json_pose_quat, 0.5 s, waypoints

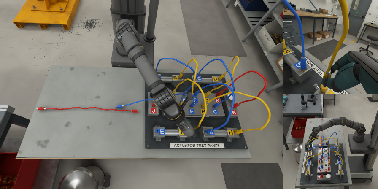R 632 317 929, -15 53 -84, 95 32 3, 1, tips 13 30 104, 13 51 105, 6 38 52. Base. Camera 753 80 1482, -45 4 -89, -2 100 5
{"arm": {"position": [0.632, 0.317, 0.929], "rotation": [0.224, -0.556, -0.780, -0.178], "gripper": 0.001, "thumb": [0.013, 0.030, 0.104], "index": [0.013, 0.051, 0.105], "middle": [0.006, 0.038, 0.052]}, "base": [0.000, 0.000, 0.000]}

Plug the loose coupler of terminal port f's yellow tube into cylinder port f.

{"arm": {"position": [0.632, 0.317, 0.920], "rotation": [0.225, -0.558, -0.780, -0.172], "gripper": 0.000, "thumb": [0.016, 0.054, 0.093], "index": [0.018, 0.027, 0.093], "middle": [0.005, 0.038, 0.052]}}
